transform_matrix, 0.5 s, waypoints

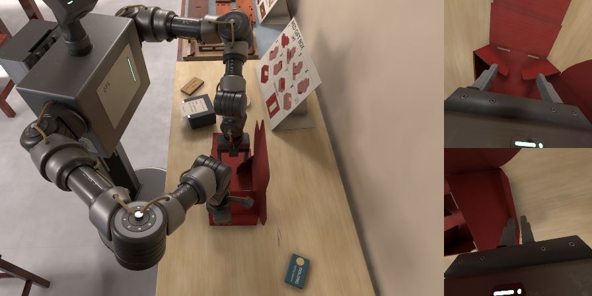R 521 -225 102, 18 4 -98, 26 -97 1, 13. L 487 6 88, 1 -1 -100, 97 26 1, 81. Base. Camera 596 -601 1028, -14 56 -82, 97 23 0
right matrix: 0.949 0.256 0.184 0.521 0.253 -0.967 0.042 -0.225 0.189 0.006 -0.982 0.102; gripper: 0.013
left matrix: -0.258 0.966 0.010 0.487 0.966 0.258 -0.010 0.006 -0.013 0.007 -1.000 0.088; gripper: 0.081
base: 0.000 0.000 0.000

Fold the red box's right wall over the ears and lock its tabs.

right matrix: 0.948 0.259 0.186 0.523 0.255 -0.966 0.041 -0.225 0.191 0.008 -0.982 0.100; gripper: 0.049
left matrix: -0.257 0.966 0.008 0.488 0.966 0.257 -0.005 0.006 -0.007 0.006 -1.000 0.087; gripper: 0.082
base: 0.000 0.000 0.001
